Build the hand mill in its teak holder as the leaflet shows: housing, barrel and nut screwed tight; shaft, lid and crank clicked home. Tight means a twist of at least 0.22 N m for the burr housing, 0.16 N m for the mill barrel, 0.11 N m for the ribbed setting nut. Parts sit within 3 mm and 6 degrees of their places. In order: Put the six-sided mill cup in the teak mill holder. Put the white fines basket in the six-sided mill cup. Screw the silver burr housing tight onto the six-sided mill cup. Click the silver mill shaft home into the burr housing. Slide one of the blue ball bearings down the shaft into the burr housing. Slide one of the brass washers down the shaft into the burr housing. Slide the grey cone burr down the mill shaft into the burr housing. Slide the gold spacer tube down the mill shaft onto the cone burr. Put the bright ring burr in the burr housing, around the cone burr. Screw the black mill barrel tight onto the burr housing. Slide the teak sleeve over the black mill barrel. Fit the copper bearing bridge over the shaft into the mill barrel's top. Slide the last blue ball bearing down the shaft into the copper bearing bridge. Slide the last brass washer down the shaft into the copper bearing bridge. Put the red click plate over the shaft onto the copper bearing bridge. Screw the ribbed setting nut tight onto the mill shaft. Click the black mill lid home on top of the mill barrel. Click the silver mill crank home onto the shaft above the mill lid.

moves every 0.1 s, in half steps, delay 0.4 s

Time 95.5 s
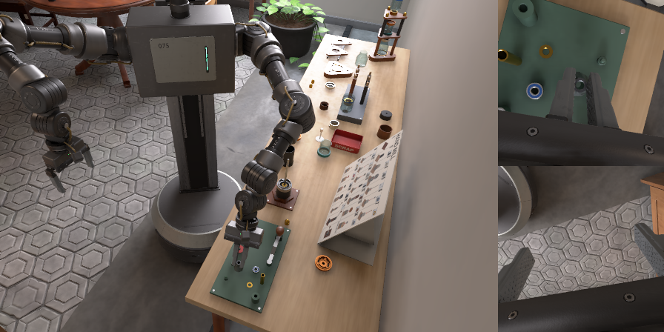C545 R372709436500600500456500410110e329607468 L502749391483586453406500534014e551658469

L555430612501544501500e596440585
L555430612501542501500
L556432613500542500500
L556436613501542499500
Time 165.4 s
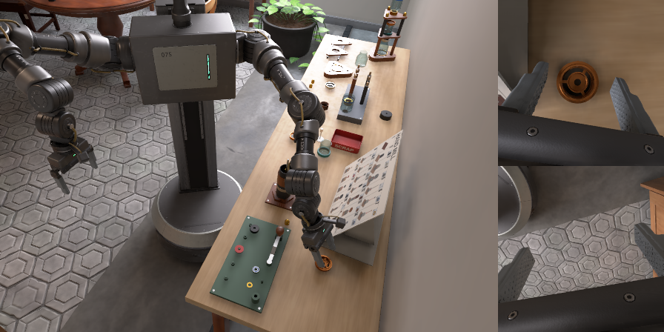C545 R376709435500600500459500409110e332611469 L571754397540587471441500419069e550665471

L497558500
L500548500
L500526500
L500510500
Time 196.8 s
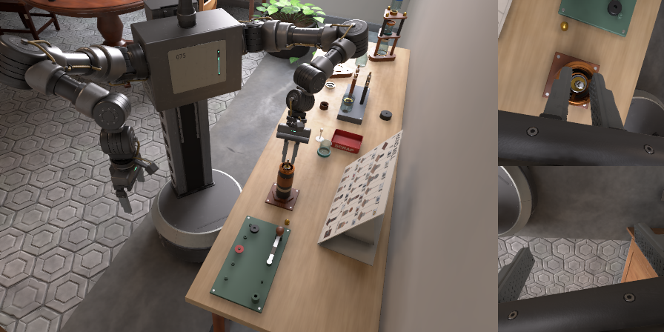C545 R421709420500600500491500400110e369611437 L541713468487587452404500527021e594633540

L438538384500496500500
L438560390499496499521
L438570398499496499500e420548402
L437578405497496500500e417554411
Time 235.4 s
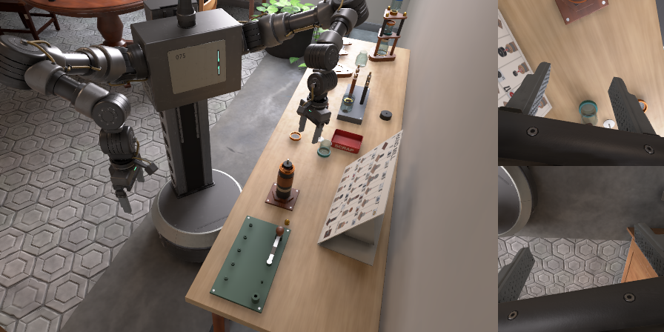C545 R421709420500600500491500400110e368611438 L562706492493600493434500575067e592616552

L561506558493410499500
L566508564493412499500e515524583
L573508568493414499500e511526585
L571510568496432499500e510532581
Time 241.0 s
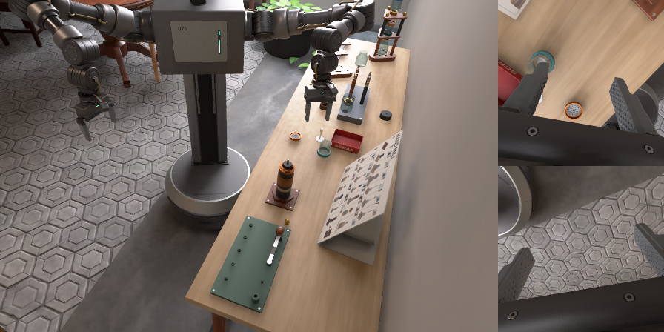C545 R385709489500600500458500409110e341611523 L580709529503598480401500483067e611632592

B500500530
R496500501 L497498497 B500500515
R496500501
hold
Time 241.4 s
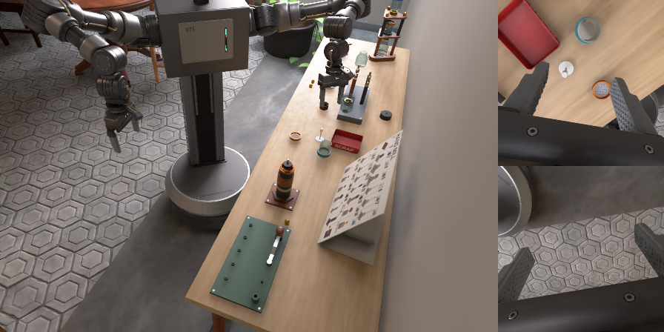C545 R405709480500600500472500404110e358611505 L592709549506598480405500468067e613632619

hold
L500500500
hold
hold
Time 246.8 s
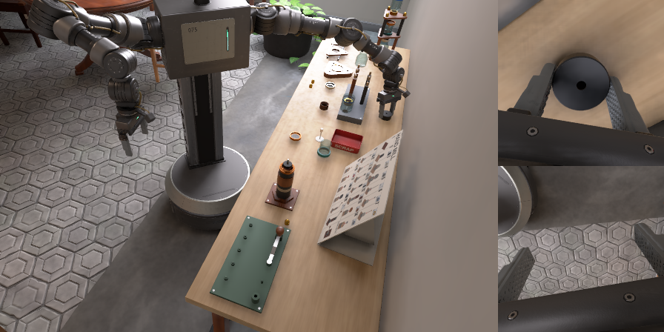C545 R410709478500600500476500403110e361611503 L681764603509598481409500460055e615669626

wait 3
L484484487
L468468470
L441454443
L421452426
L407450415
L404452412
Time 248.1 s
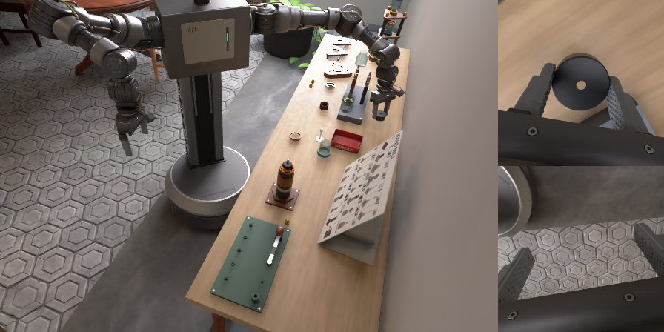C545 R410709478500600500476500403110e361611503 L662753585509598481409501460055e615659637

L404456409e504482453
L403458411500502503500e503482441
L404460412e502478431
L403460411
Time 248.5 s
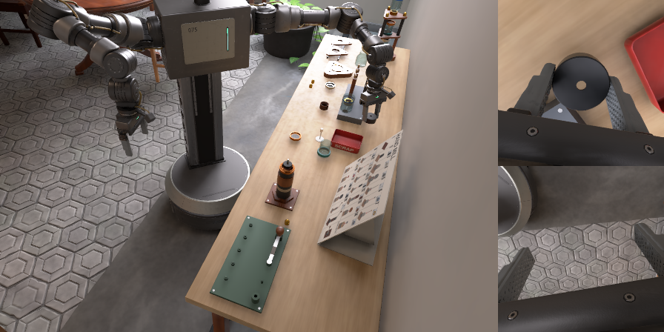C545 R410709478500600500476500403110e361611503 L643744567509598481408501461055e615657634

L404458409500502500500
L403460411500504500500
L403460411
L404462412e476462397
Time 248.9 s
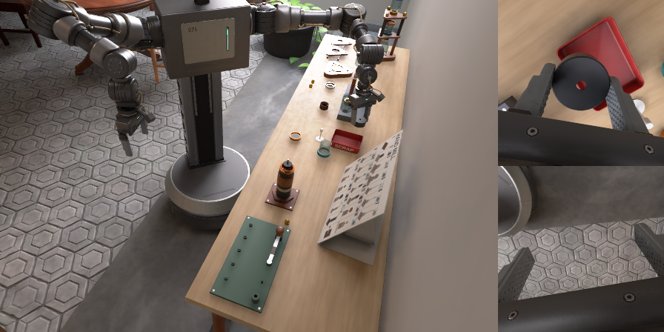C545 R410709478500600500476500403110e361611503 L625736549508598481407500462055e616653621

L403460408500502500500e468450391
L404460409500504500500e456442388
L401462409e451448394
L403464411e440444394
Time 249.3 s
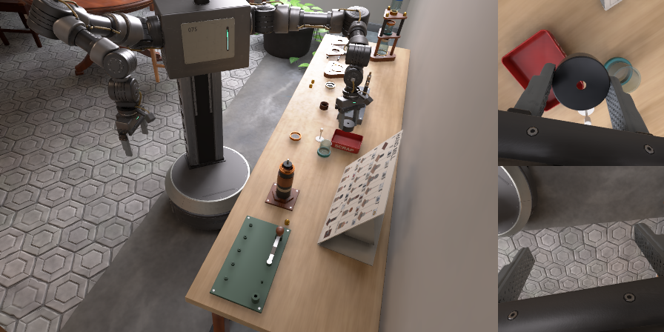C545 R410709478500600500476500403110e361611503 L606728531508598481407500464055e614648602

L403464411500502500500e431448397
L401464409
L401468409500502500500
L401470409499502501500
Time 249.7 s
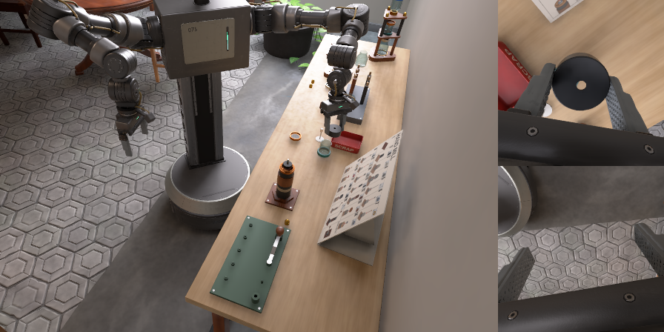C545 R410709478500600500476500403110e361611503 L587721513508598481406501465055e604638581

L401472409e403468413
L404474409e393466418
L404476409499502499500
L407486415
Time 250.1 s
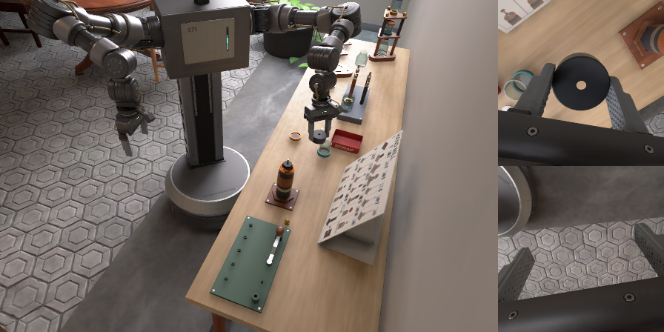C545 R410709478500600500476500403110e361611503 L568714495507598481406501466055e589631561

L421502429
L442514445
L469516469
L489510489
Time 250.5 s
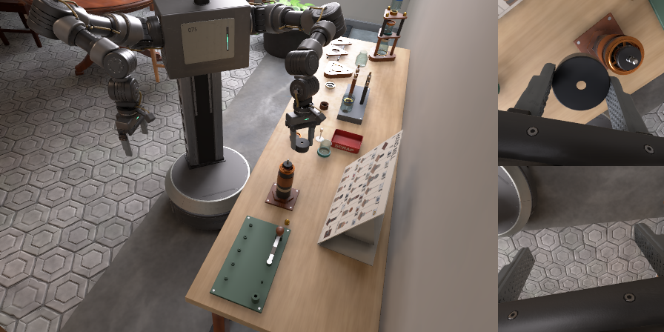C545 R410709478500600500476500403110e361611503 L549710477507598481405501467055e568627545

hold
L501500501
hold
hold
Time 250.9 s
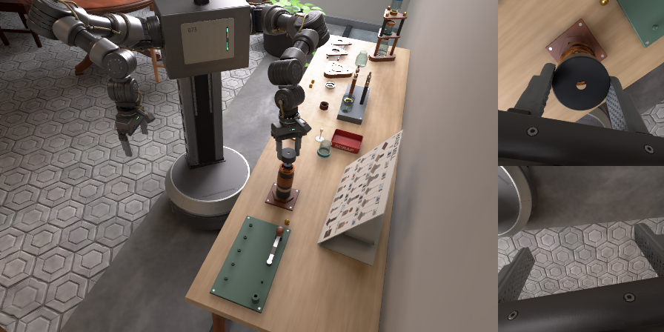C545 R410709478500600500476500403110e361611503 L541712469507598481405501467055e558630539

L500516500
L503530500501500501500
L503538500
L501530499
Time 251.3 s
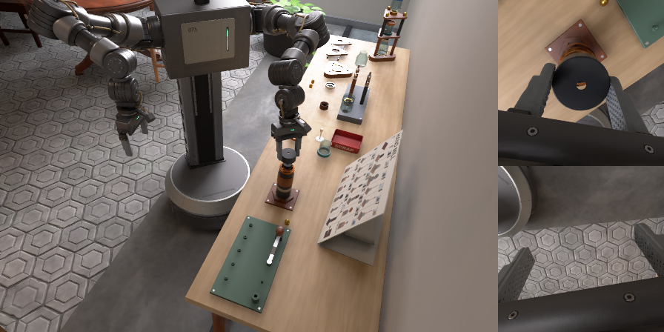C545 R410709478500600500476500403110e361611503 L541713469507598480405501467055e558631539

L499524501
L499522501
L500520503
L500518500
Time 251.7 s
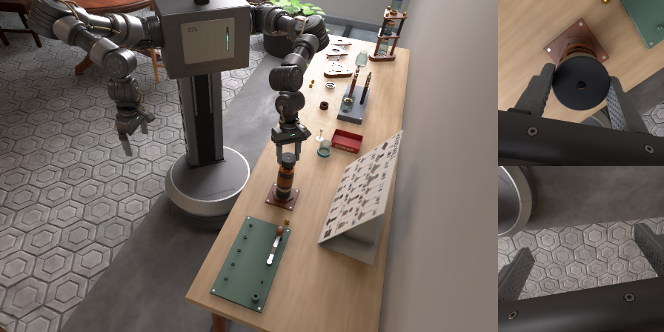C545 R410709478500600500476500403110e361611503 L542719469507598481405500467055e558635538

L500518500
L500518500
L499520501
L500524500
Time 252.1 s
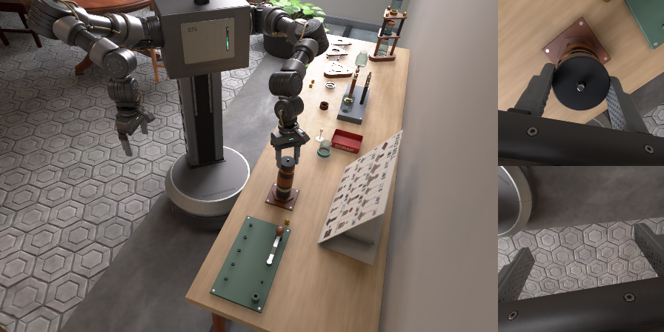C545 R410709478500600500476500403110e361611503 L542723469507598481405500467055e559637537

L500526500
hold
L499516501
L499506501
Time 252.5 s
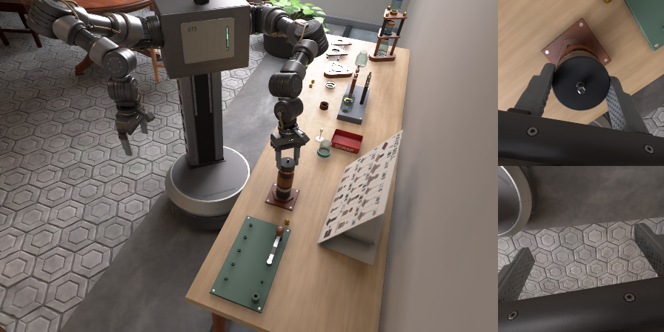C545 R410709479500600500476500403110e361611503 L542723469507598480406500467055e559638537

L500498500
L499490501501500501500
hold
L499490501
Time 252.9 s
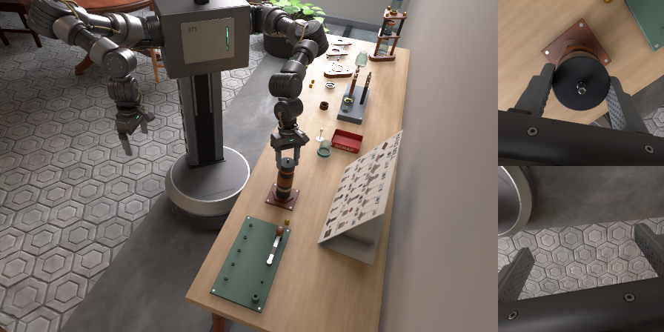C545 R410709478500600500476500403110e361611503 L542723469507598480405500467055e559638537

hold
hold
hold
hold
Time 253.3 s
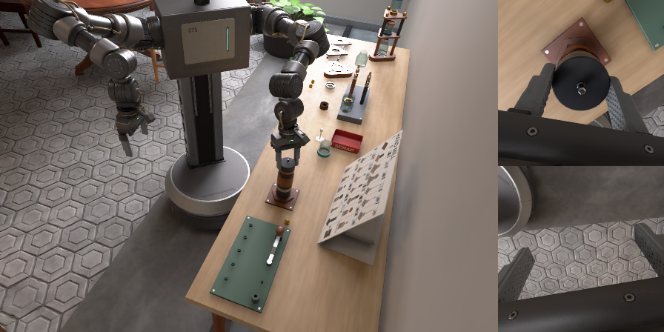C545 R410709478500600500476500403110e361611503 L542723469507598481405500467055e559638537

L499498501
L499506501500500500511
hold
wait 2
L501498501
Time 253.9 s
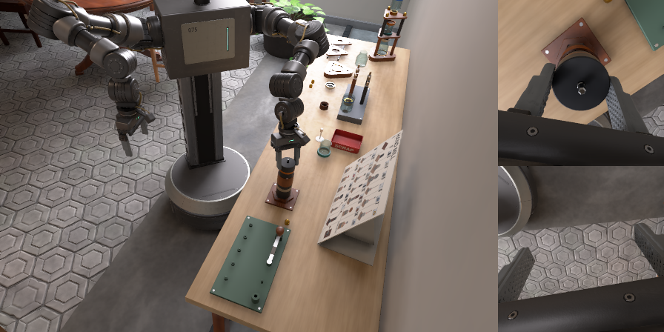C545 R410709478500600500476500403110e361611503 L542723469507598481405500467055e559638537

L501468501
L504432501
L524410501497506500500
L552416502496512499500
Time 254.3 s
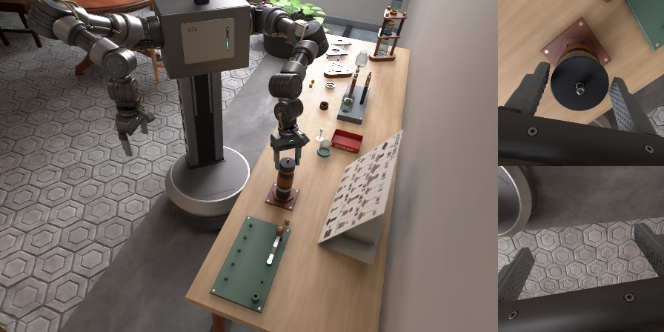C545 R410709478500600500476500403110e361611503 L541724469507598481405500467066e559638537

L591450500493518499500
L616488500490522499500e572488544
L630516500487526499500
L624524500487528499464
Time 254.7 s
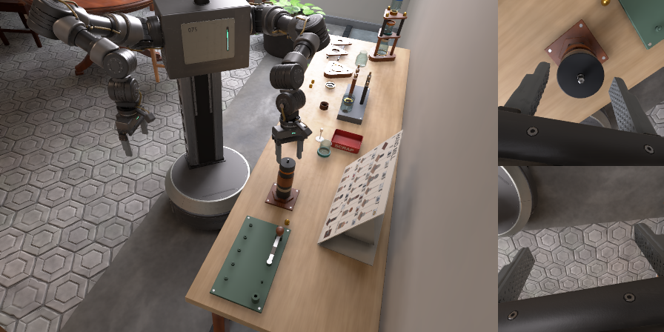C545 R410709478500600500476500403110e361611503 L544711469506598479405500470066e561629541

L617528502489526497500
L609528502490520499500
L589526502493512499500
L568524503497508500500
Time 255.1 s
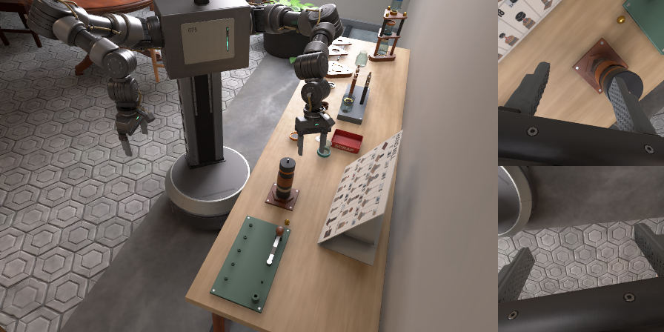C545 R410709478500600500476500403110e361611503 L566709470504596472401499485066e576629550

L538512502
hold
hold
hold
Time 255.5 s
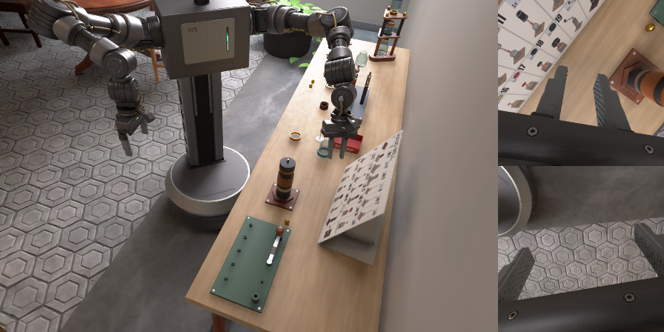C545 R410709478500600500476500403110e361611503 L586714470501594467400500498030e584634555

hold
hold
hold
L499502501
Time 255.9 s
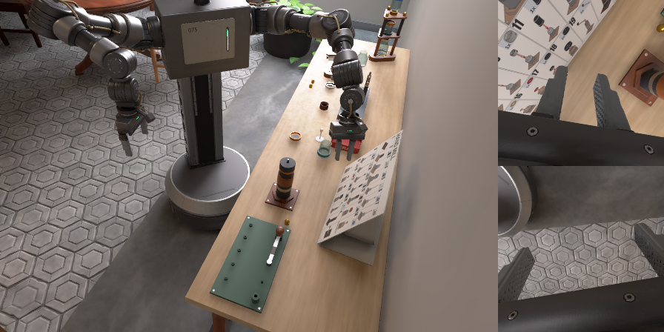C545 R410709478500600500476500403110e361611503 L589715470500594466400500499030e584635555

hold
hold
hold
B500500499
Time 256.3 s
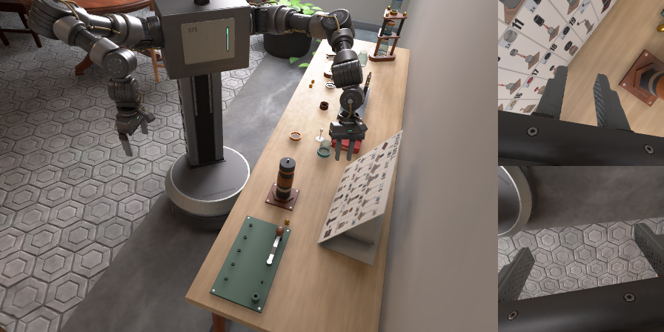C545 R410709478500600500476500403110e361611503 L589715470500594466400500499030e584635555

B498500491
B494500475
R496500501 L497498500 B489500456
B485501442
L492494500499500499500 B483501432
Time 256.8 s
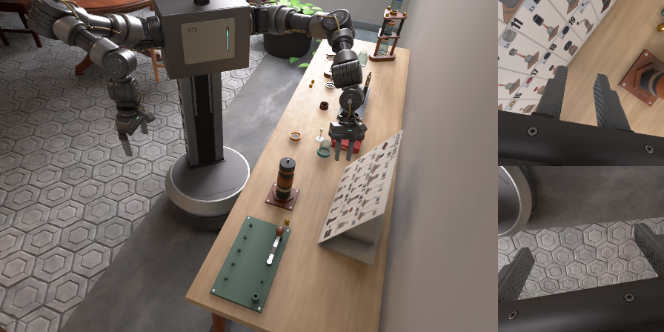C545 R409709479500600500476500403110e360611504 L589716470500594467400500499030e584635554

R496498504 B482501429
B483501432
B484501438
R503500500 B488501451
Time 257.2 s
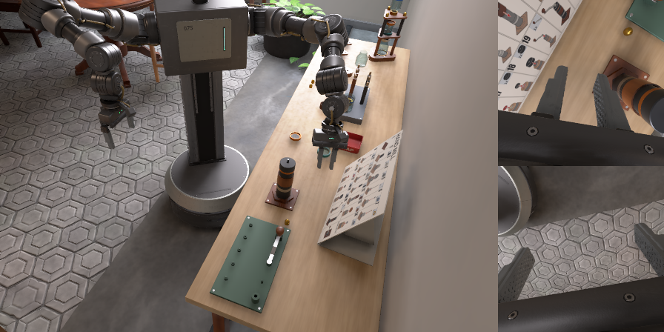C545 R387709492500600500461500408110e342611525 L563715456495594467401500514030e571635540

B491500466
R503500497 L504502499 B496500484
R506500494 L508504500 B506500497
B520500501
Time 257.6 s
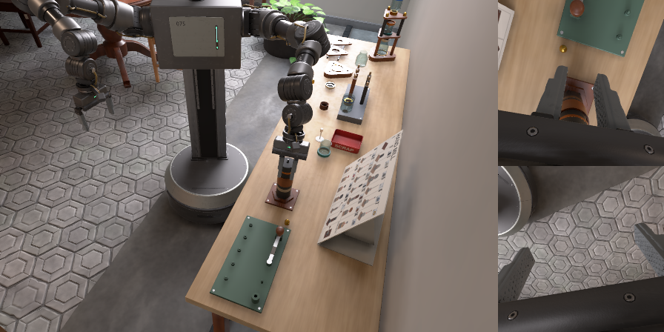C545 R364709513500600500446500416110e326611553 L531715446490594468405500532030e554635527

B534500501
L497506492 B547500500
B557500500
B563500500
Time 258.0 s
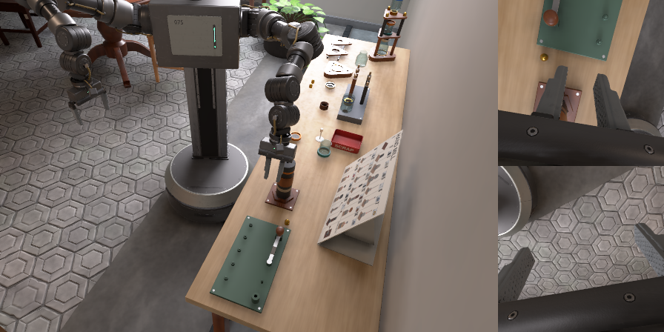C545 R362708514500600499443499418110e324611554 L527715443489594467406500534030e552635522

B563500500
B561500500
B553500500
B542500500
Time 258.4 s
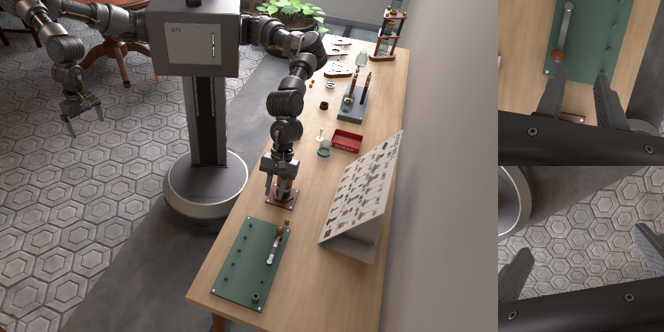C545 R361709491500600500443500418110e324611532 L526715420489594468406500534030e552635501

B529500500
hold
hold
hold
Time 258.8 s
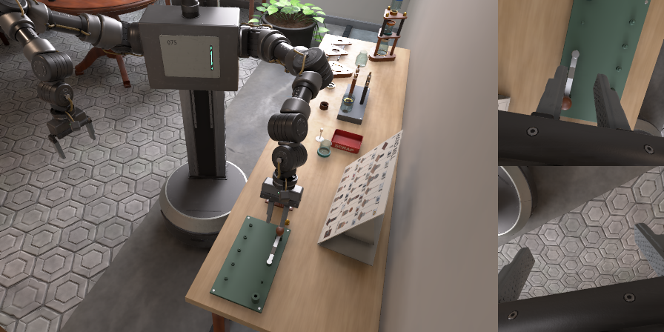C545 R361709468500600500443500418110e324611510 L526716397489594468406500534030e552635479

R500496506
hold
hold
hold
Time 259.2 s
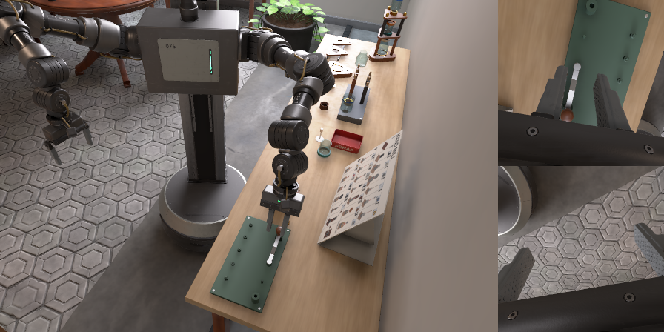C545 R361709466500600500443500418110e324611507 L526715395489594468406500534030e552635475

hold
L499528504
L497562500
L496598499
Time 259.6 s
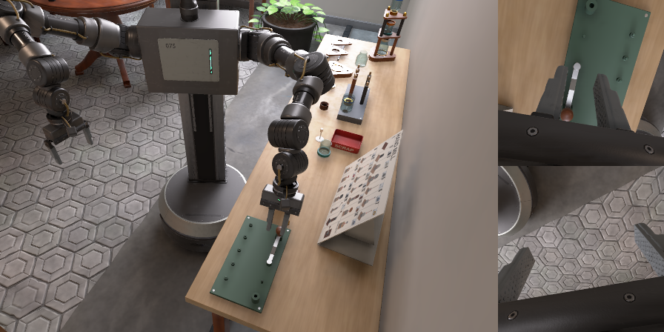C545 R361709465500600500443500418110e324611507 L526716395489594468406500534030e552635475

L494608497
L494612503
L494604503
L496588501
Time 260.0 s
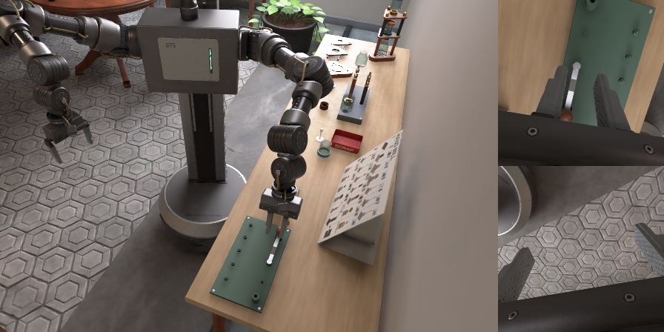C545 R361709466500600500443500418110e324611507 L525725395489594468406500534030e551641474

L497570500499502501500
L499542499
L500520500
hold
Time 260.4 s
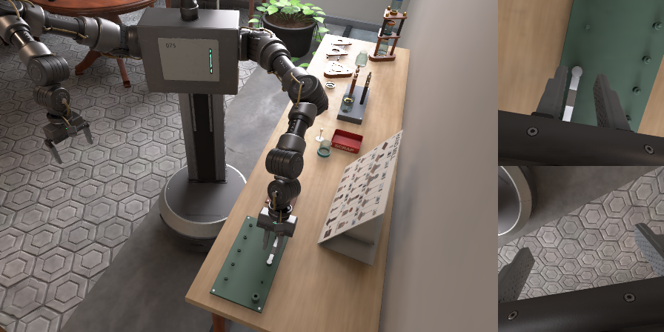C545 R361709466500600500443500418110e324611507 L524746395488594468406500534030e549655472

hold
L500500500
hold
hold
